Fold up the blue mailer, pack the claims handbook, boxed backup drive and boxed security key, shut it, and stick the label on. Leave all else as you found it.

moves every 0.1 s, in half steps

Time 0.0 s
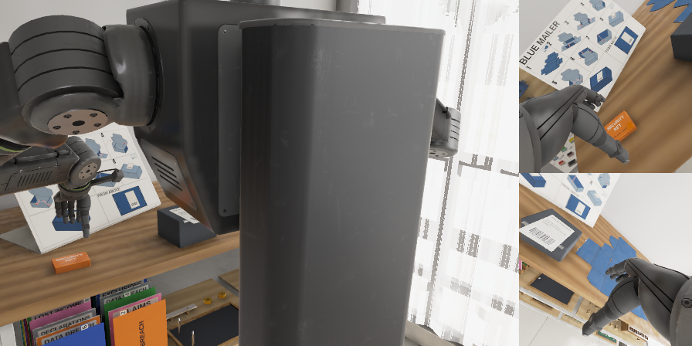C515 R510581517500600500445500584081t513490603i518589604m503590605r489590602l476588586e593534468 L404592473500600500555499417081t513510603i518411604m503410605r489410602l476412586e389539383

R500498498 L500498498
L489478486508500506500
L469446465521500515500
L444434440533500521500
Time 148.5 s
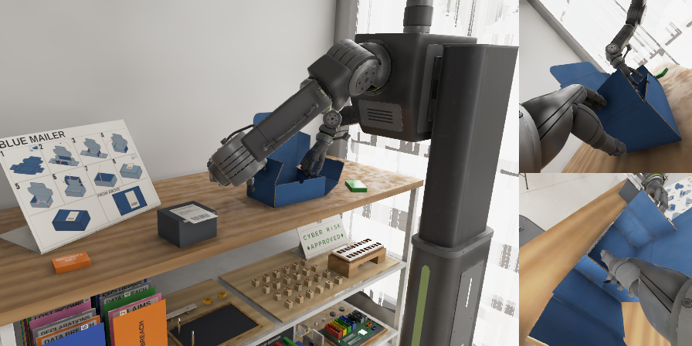C515 R558602625518598512419522446000t554580567i519567588m504571593r489565589l474558577e638533626 L503594582533575557462566435070t513502605i517420605m503419605r489418602l477420590e492552476

L512504512502502498500
L514502513504502498500
Ri502503502m500500501 L510502510
L508502508i502497500
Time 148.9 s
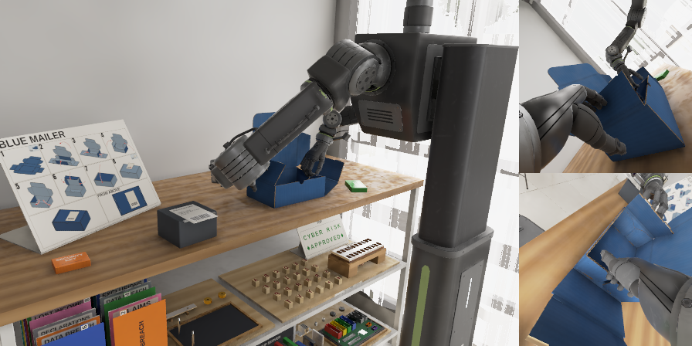C515 R558602625518598513419522446000t554580567i519567588m504571593r489565589l474558577e638533626 L504595584534574558462568437070t513502605i518420605m503419605r489418602l477420590e494554477

Ri502504502
Rr498505503 L504502504i501497500
hold
Ri501503502
hold
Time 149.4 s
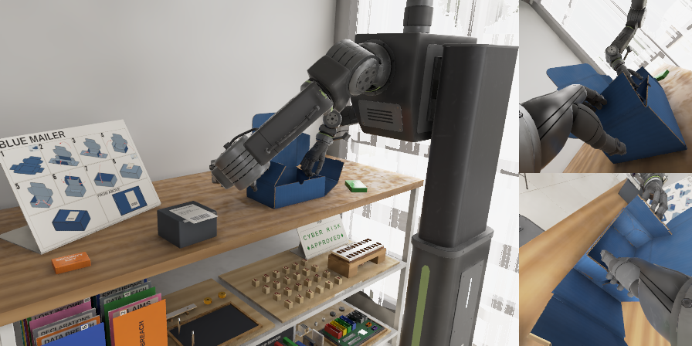C515 R558602625518598512419522446000t554580567i520568588m504571593r489565589l474558577e638533626 L504595584534574558462568437071t513502605i518418606m503419605r489418602l477420590e494555478

L504504504t500499500i500501500m500501500r500501500l500499500
L513514515500506500500t500497500
L525526525498512500500t500492501i500504501m500502500r500503500l500501500
L529530531494514504500t500486501i500507501m500504500
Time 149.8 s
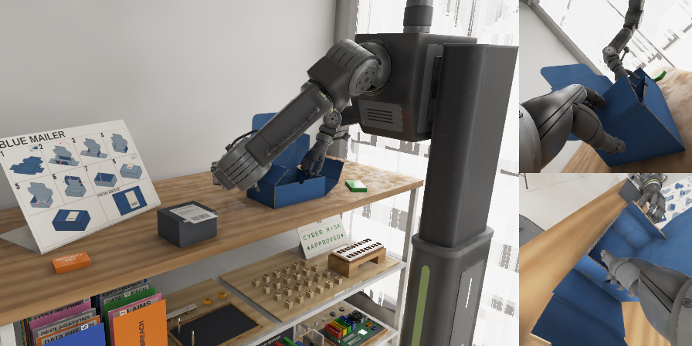C515 R558602625518598513419522446000t554580567i519568588m504571594r489565589l474558577e638533626 L507597586537574557460568438065t513497605i517420606m503420605r489420602l477420590e495556480

Rm499500499 L527528529488514510500t500487501i500507501m500504500r500505500l500503501
Ri501502502r497505503 L521522523479514515500t500488500i500507501m500504500
L515516519471514519500t500494499i500504500m500503500r500505500l500504502
L511514516467512523500t501501500i501499500m500501500
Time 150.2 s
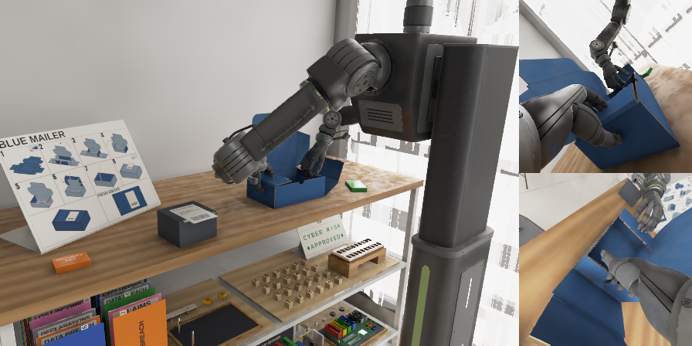C515 R558602625518598513419522446000t554580567i519567588m503570593r489566589l474558577e638533626 L509600589534583544449556434051t512490605i517427607m503425605r490425602l477423591e492554487

Rm501500501 L509514516467512525500t501502500i501498499
L505514514469512527500m500499500
L502514512469512527500t501496499i500501499m500502500r500502500l500503500
L500514508469512527500e474452549
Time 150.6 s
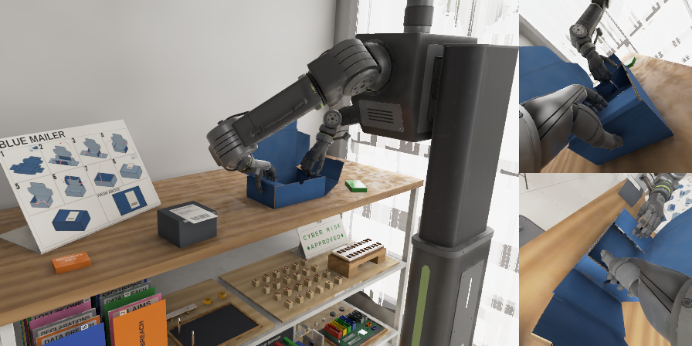C515 R558602625517598512419521446000t554580567i519567588m504571594r489566589l474558577e638533626 L510603590523594526437535430055t513492605i517425605m503424605r490427602l477427592e487547494

Rr498505502 L498514508469510527500
L498512506469510527500t500494500i500503500m500504500l500502500
L496512506469510527500i500505500m500505500r500501500l500503500
Rr498504502 L496512504473510525500t499495500i500506500m500505500r500502500l500504500
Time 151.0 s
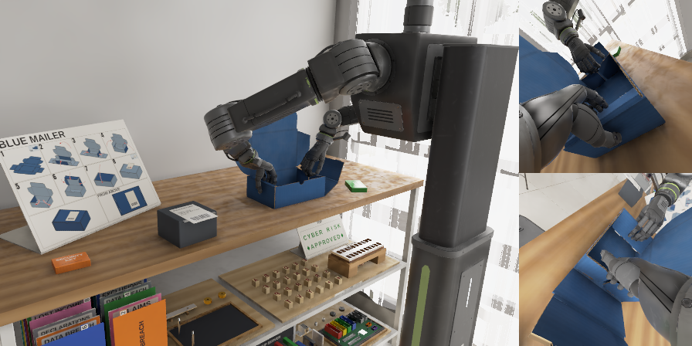C515 R558602625517598512419521446000t554580567i519567588m504571594r489567589l474558577e638533626 L509605590509599508429512430047t513487605i517428605m503427605r490429602l477430592e484539503

Rr498503502 L494512500479510521500t499495499i500505500m500505500l500504500
L494510496485508515500t500495499i500505500m500506500l500504500
Rr498502502 L494510492490506512500t500496499i500505500m500506500r500501500l500504500
L494514492496506504500t500497500i500505500
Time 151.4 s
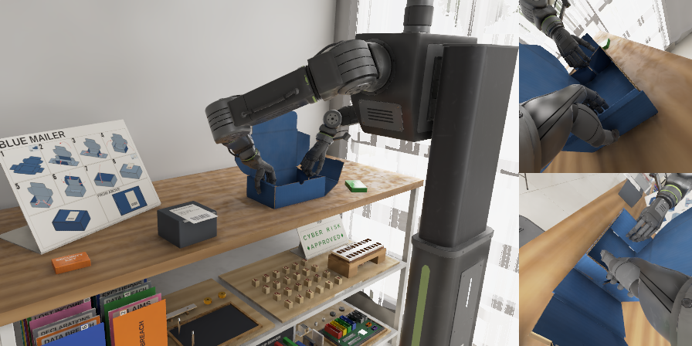C515 R558602625517598512419521446000t554580567i520567588m504571594r489567589l474558577e638533626 L508606589499600500426499433038t513482604i517432605m503432605r490430602l477435592e484536507

Ri501503503 L494520492502506496500t500497500i500505500m500505500l500503500
Rr498502502 L492528492510508488500t500497500i500505500m500505500r500501500l500503500
L492530494513506484500t500496500i500505500m500505500l500503500
L494522496511504486500t500496499i500505499m500505499l500503500
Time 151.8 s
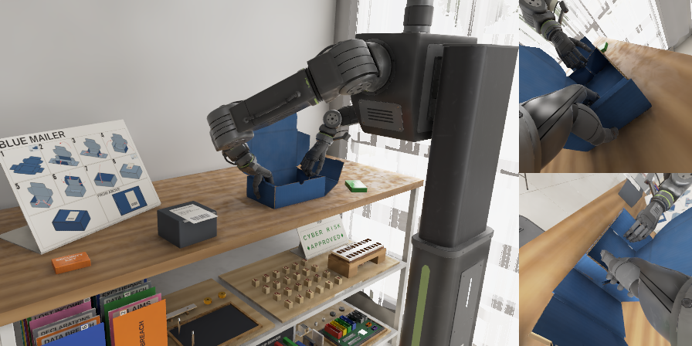C515 R558602625517598512419521446000t554580567i520567588m504571594r489566589l474558577e638533626 L507611588506600504423508436029t513479604i517437605m503436605r490431602l477438592e485540506

L498512498t500495499i500505499m500505499r500501500l500503500
Ri501504503 Lt500494499i500505499m500505499l500503500
Lt500495499i500505500r500501500
L498502500t500494499i500505500m500504500r500502500l500502500
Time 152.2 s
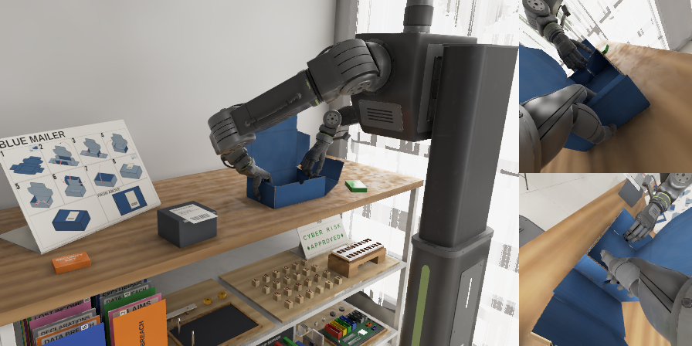C515 R558602625518598512419521446000t554580567i520567588m504571594r489566589l474558577e638533626 L507611588508599506423510437020t513474603i517441605m503440604r490432602l476441592e486542505

Lt501493498i500506499m500504500l500503500
Lm500504500
L498500500i500505499m500504500r500501500l500503500
Lt500494499r500501500
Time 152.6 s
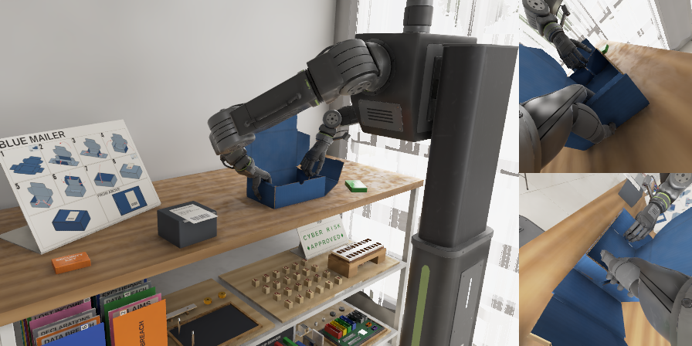C515 R558602625518598512419521446000t554580567i520567588m504571594r489565589l474558577e638533626 L507612588508599506423510437014t513471602i517445604m503444605r490434602l476444592e486542505

Ri500505503
L500500500t500494499m500502500r500501500l501502500
Lt500494498i500503499m501503499r500501500l501503500
Lt500494498i500504499l501501500
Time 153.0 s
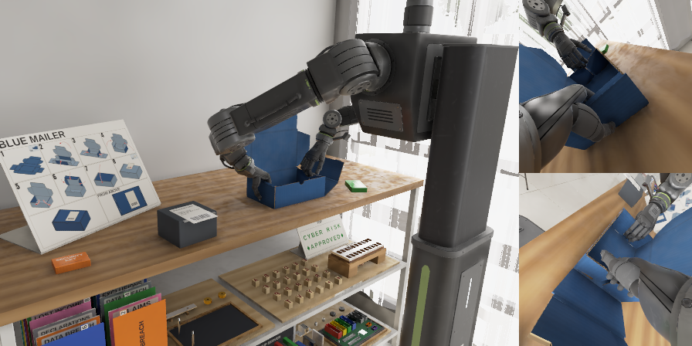C515 R558602625518598512419521446000t554580567i519568588m504571594r489565589l474558577e638533626 L507612587508599506423510437011t513470603i517447604m503446605r490435602l477446592e486542505

Lt500494498r500501500l500501500
Ri501503503 Ll500501500
Li500502500r500501500
Ri501502503 Lr500501500l500502500
Lt501494498
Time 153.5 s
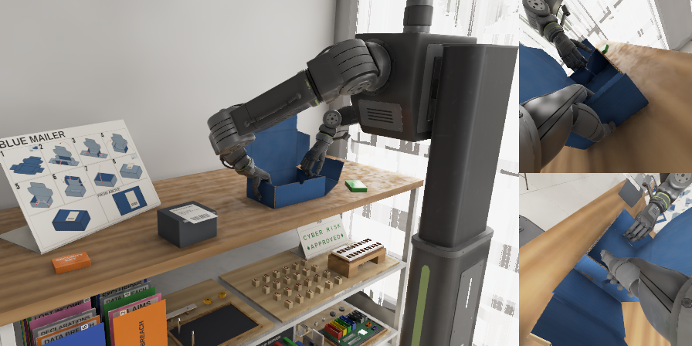C515 R558602625518598512419521446000t554580567i519568588m504571594r489565589l474558577e638533626 L507612587508599506423510437010t513470603i517448604m504447604r490436602l477446592e486542505

Lr500501500
L502498502t501493498m499502500r500501500l501502499
Rr498504502
Lr500501500
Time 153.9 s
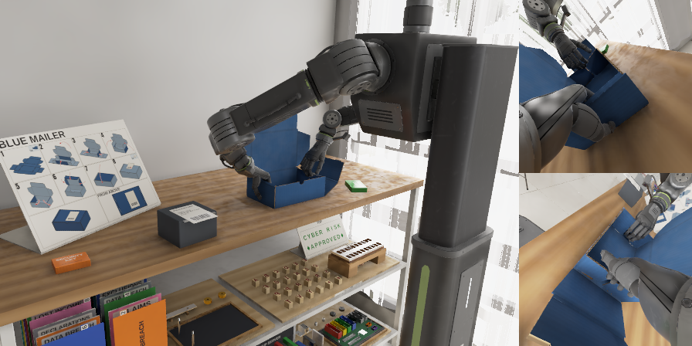C515 R558602625518598512419521446000t554580567i519568588m504571594r489566589l474558577e638533626 L507611587508599506423510437009t513470603i517448604m503448604r490437602l477447592e486542505

Lt501492498i500502500r500501500l500501500
Lt501490497i500503499m500502499
Lt502485494i500506498m501503499r500502500
Lt503474486i500512495m501506497r500504500l500502500
Rr499503502 Lt504471484i500513495m501507497r500504499l500503499
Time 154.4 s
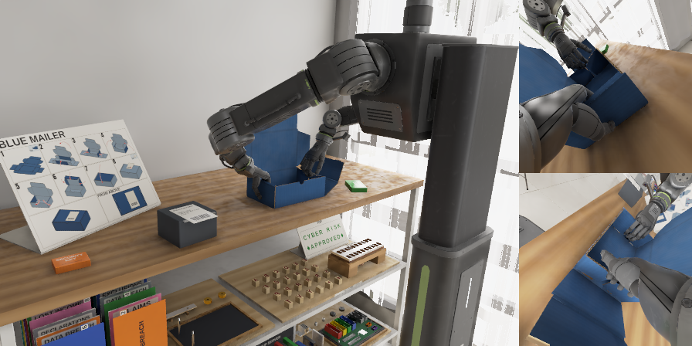C515 R558602625518598512419521446000t554580567i519567588m504571594r489566589l474558577e638533626 L506611587508599506423510437005t513467602i517450604m504449604r490439602l477447592e486542505

Lt504471484i500513495m500508497r500504499
Ri502503503 Lt504471483i499514494r500504499l501503499
Lm500508497
hold
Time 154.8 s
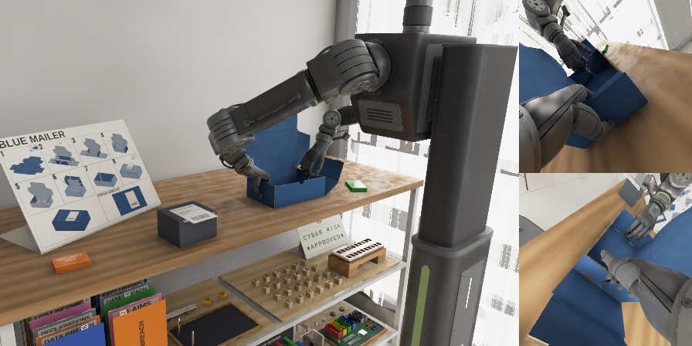C515 R558602625518598512419521446000t554580567i520567588m504571594r489566589l474558577e638533626 L506611587508599506423510437004t513467602i517451604m503450604r490444601l477448591e486542504

Lr500502500
Ri501503502 Lr500502500
Rr498503503
hold
Lr500502500
hold
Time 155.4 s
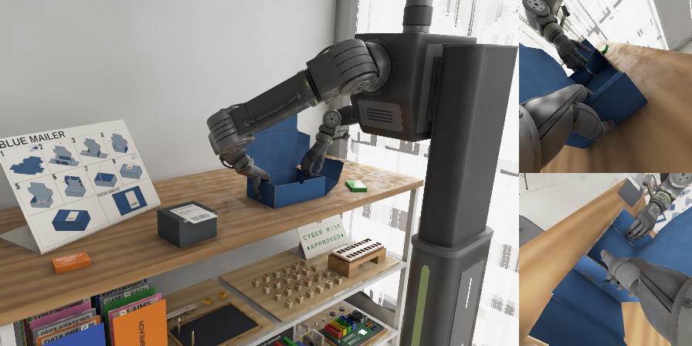C515 R558602625518598512419521446000t554580567i520568588m504571594r489565589l474558577e638533626 L506611587508599506423510437004t513467602i517451604m503450604r490446601l477448591e486542505

R510500504500506502500r497503502 Lt504475487i500512496m500507498
R512468506493516514500r497504502 Lt503478489i500510497m500506498l500502500
R512436508489524524500 L504504502504500496500t503481491i500508497m500505498
R512412506485526531500i500499500r500500499 L504508498510500490500t502483492
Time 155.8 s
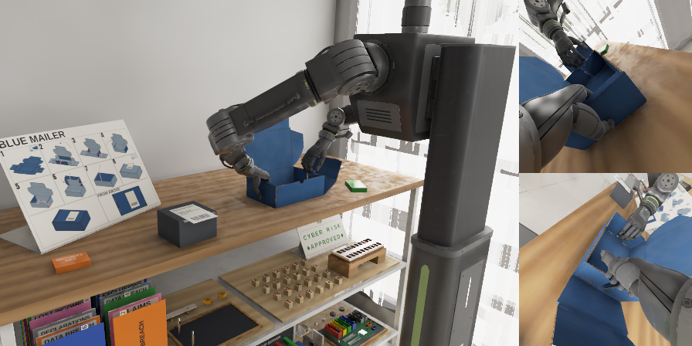C515 R559598627511599508414514452000t554580567i521570590m504571594r487569591l474558577e644532625 L507612588509599506423511437004t514466602i517449605m503450605r490448601l476449592e486542504

R514402507485526535500i499498498r502498498 L502514492512500488500t501488495i500507497m501504498r500500501
R516402509483528535500r502497498 L502520492510498490500t501486494i500508497l501502500
R517412517485526533500i499498498 L502526494
R521424523485524531500 L502532496t501487494r500501500
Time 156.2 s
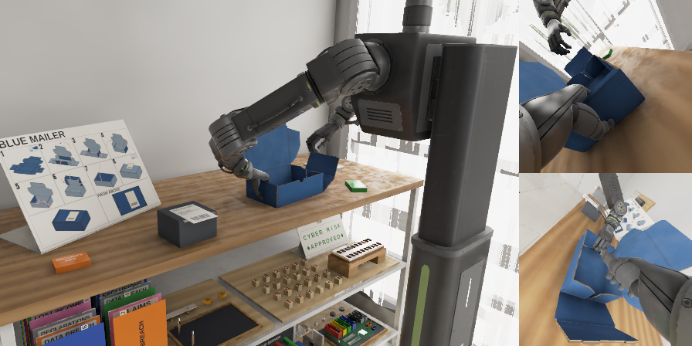C515 R561582628491600498406491466000t554580567i520568588m504570594r488566589l474558577e657527624 L507612588514598513424519438004t514466602i518449604m504449604r490447602l476449592e487545503

R517446523489518524500 L502536496r500502500
L502542496498500500500
R502488508498504506500 L502536496
hold
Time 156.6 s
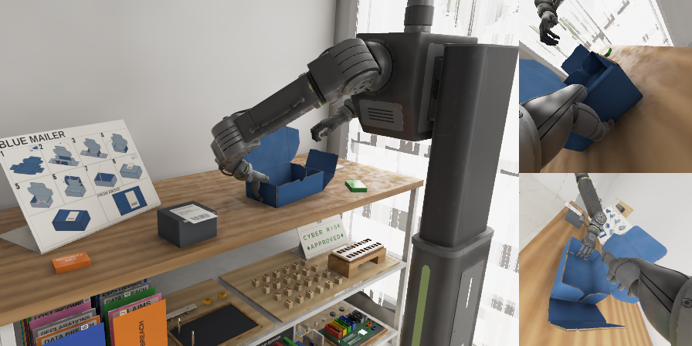C515 R563575630480598495406480474000t554580567i519567588m504570594r488566589l474558577e662525622 L507614588514598513424519438004t514466601i518449604m504449604r490449602l477449592e488546503

R498500502 Lr500502499
hold
hold
L502526494t502484493i499510496m500505498
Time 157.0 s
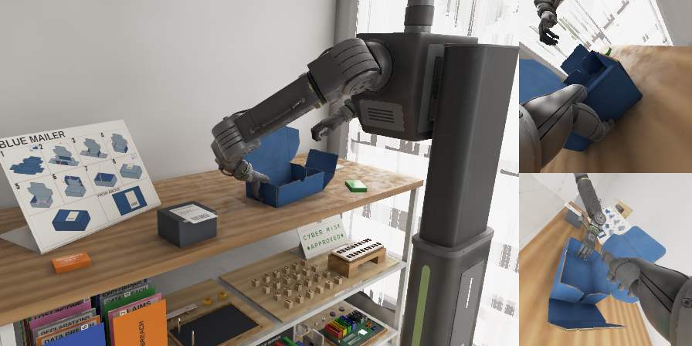C515 R563575630480598495406479474000t554580567i519567588m504570594r488566589l474558577e663525622 L507614588514598513424519438004t514466602i518449604m504450604r490449601l477449592e488546504

L502518494t503477488i499514494m500507497r500503499l500502499
L502510494t503476487i499515494m500508497e498498500
R498500500 L502502496e496494500
L502498496t503476487
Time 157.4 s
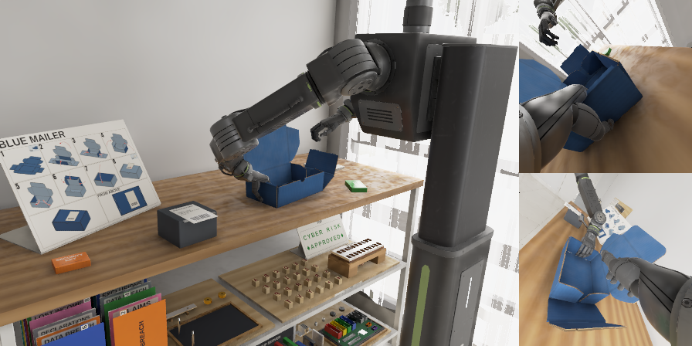C515 R563575631480598495406479474000t554580567i519567588m504570594r488566589l474558577e663525622 L507614588514598512424519438003t514466602i518450604m504450604r490450601l476450591e487545503

L502496496
L502502496t503475487
L500510496
L500516496t502482491i499512495m500506497r500501500
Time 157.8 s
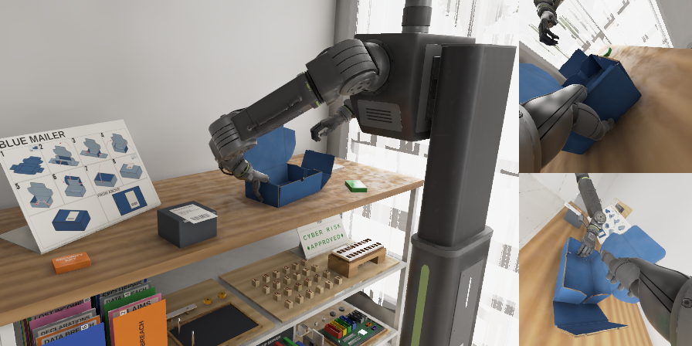C515 R563575631480598495406479474000t554580567i519567588m504570594r488566589l474558577e663524622 L507614588514598512424519438003t514465602i518449605m504450604r490450601l476451591e487545503

L500522496i499513495
L500528496t502479489i500515494m500507497r500502500
L500534496t503476487i500516494r500503499
hold
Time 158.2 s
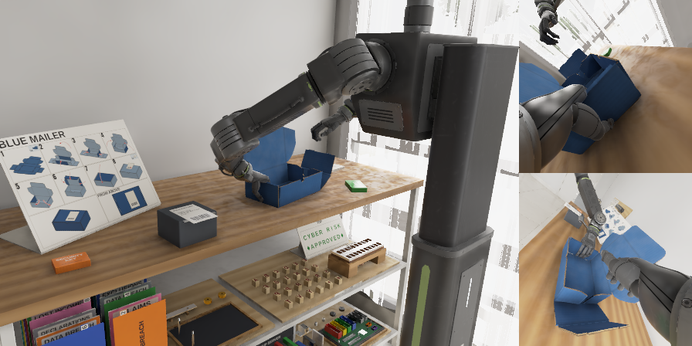C515 R563575630480598495406479474000t554580567i519567588m504570594r488566589l474558577e663524622 L507614588514598513424519438003t514465602i518449605m503450604r489451602l476451591e488545504

Lr501503499
hold
hold
L500526496
L500520496
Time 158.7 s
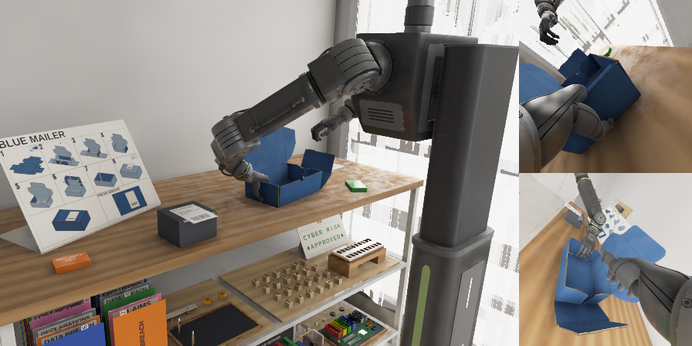C515 R563575630480598495406479474000t554580567i519567588m504570594r488566589l474558577e663525622 L507614588514598513424519438003t514465601i517449605m503450604r490451602l476451591e488546504

L500518496
hold
hold
hold
Rt502498501i500501502
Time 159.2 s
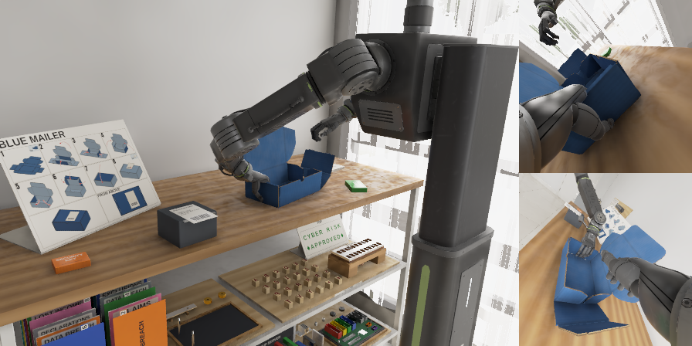C515 R563575631480598495406479474000t554580567i519567588m504570594r488566589l474558577e663525622 L507614588514598513424519438003t514465601i517449605m503450604r490451602l476451591e488546503

Rt510482512i500505510m500503503r500501502
Rt506456528i499517515m499508507r501506507l500504505
Rt482432535i499519513m499513509r501515511l502515511
Rt453426526m499513508r501518510l503524510
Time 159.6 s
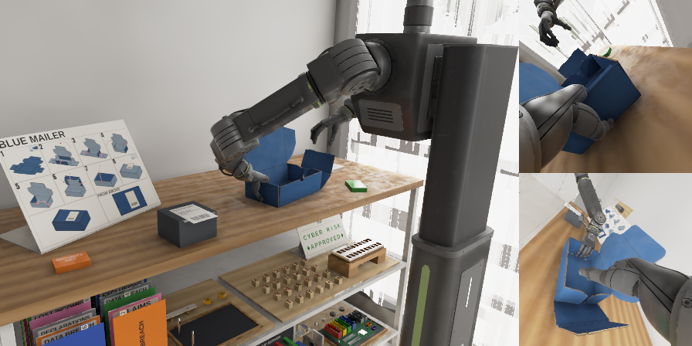C515 R563575631480598495406479474041t554530599i519586604m504581602r489576598l474568585e663525622 L507614588514598513424519438003t514465601i517449605m503450604r490451602l476451591e488545503

Ri499503502m500508504r501515506l502525503
Rt469472500i499499501m500504502l501515498
Rt489489497i499501500m500504501r500503501
Rt495495499m500503501r500503500
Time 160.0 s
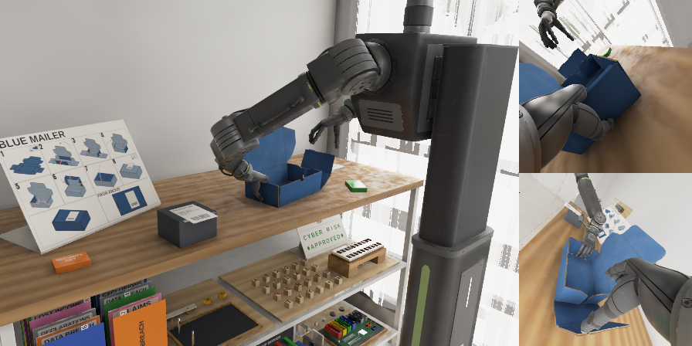C515 R563575631480598495406479474081t515491604i518588604m503589605r490588602l476587586e663525622 L507614588514598513424519438003t514465601i517449605m503450604r490451602l476451591e488545503

Rl501500500
Rl501500500
Rt499501501i500499501m500499500r500499500
R509494518498500502500m500498500l500499501
R526486547498498506500i500497501m500499500l500500501
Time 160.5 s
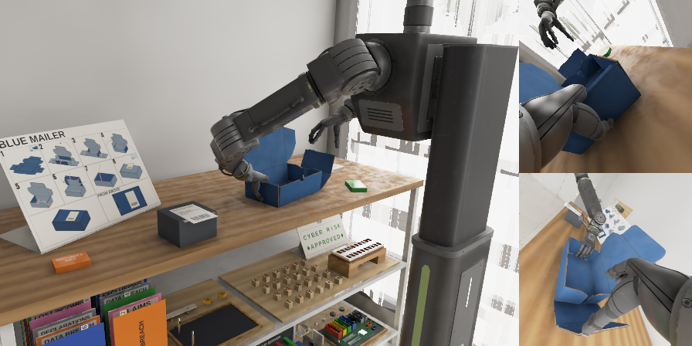C515 R563575631480598494406479474081t513490603i517588605m503589605r490589602l476588586e663525622 L507614588514598513424519438003t514465601i517449605m503450604r490451602l476451591e488545503

R541488574498498508500t500504501i500499500r500498500l500498501e518490495
R547498586498496508500t500510502i500497501m500497500r500496500l500497502e512494496
R549514588498496508500t500503501i500499500
R547530586498496508500t500505501i500501500m500499500r500496500l500499501
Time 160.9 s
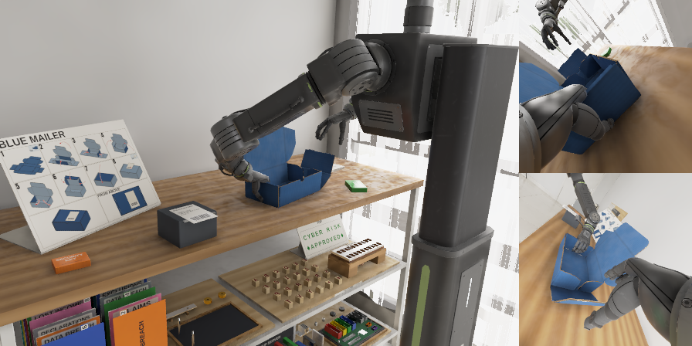C515 R571574645475597492407474472075t513497605i517583606m503586605r490585602l476584588e665524621 L507614588514598513424519438003t514465601i517449605m503450604r490451602l476451591e488546503

R539550574498498508500t500498499i500504499m500499500r500499500
R530570559498498508500t500501499i501501499m500495500r500497500l500498501
R517586535498498508500t500501499m500495500
R503596514498498508500i500497500m500496500
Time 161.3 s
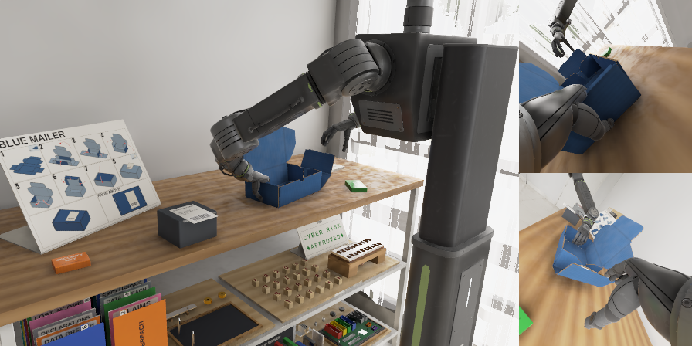C515 R577584656470595490410468471073t513497604i518583606m504582605r490582602l476582589e661530621 L507614588514598513424519438003t514465601i517449605m503450604r490451602l476451591e488546503

R484580487496498512500t500504501i500499500m500499500
R467552465495498518500t499500500i500498500m500499500
R454520450493500522500t500499500e492528488
R450498446493500522500
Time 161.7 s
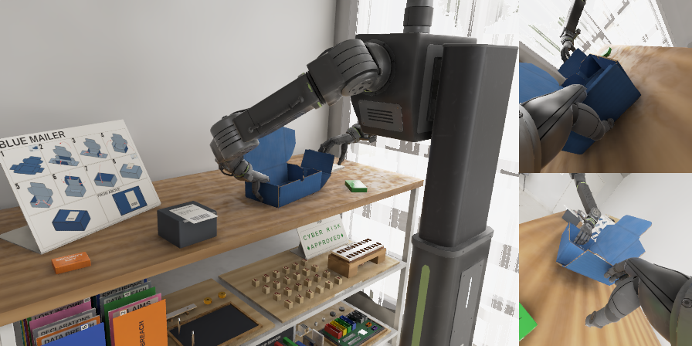C515 R572595652461591486414459471070t513499605i518581606m504581605r490582602l476582589e657538619 L507614588514598513424519438003t514465601i517449605m503450604r490451602l476451591e488546503

R450484446493500520500t500499500
R450476448493500518500
R450480450493496518500
R450494452493492518500
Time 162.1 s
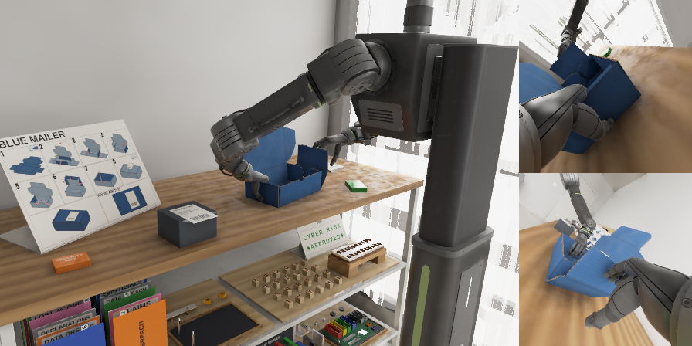C515 R563591643451586483419448473070t513498605i518580606m504581605r490582602l476582589e657541617 L507614588514598513424519438003t514465601i517449605m503450604r490451602l476451591e488546503

R450504454493490520500
R450510454493488520500
R450510454493488520500i500501500
R450512454491488518500t500501500m500499500r500498500
